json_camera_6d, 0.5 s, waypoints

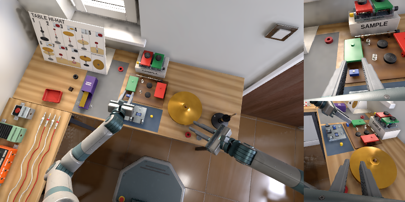R 210 127 899, -62 -32 71, 64 -73 22, 26. L -136 -42 1047, 16 -58 80, 98 21 -5, 37. Base. Camera 1051, 1 -28 -96
{"right": {"position": [0.210, 0.127, 0.899], "rotation": [-0.452, -0.597, -0.663, 0.641, -0.734, 0.224], "gripper": 0.026}, "left": {"position": [-0.136, -0.042, 1.047], "rotation": [0.140, -0.789, -0.598, 0.976, 0.210, -0.049], "gripper": 0.037}, "base": [0.000, 0.000, 0.000]}

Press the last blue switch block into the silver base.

{"right": {"position": [0.210, 0.127, 0.899], "rotation": [-0.452, -0.596, -0.663, 0.641, -0.734, 0.223], "gripper": 0.026}, "left": {"position": [-0.141, -0.035, 1.070], "rotation": [0.160, -0.785, -0.598, 0.969, 0.242, -0.058], "gripper": 0.037}, "base": [0.000, 0.000, 0.000]}
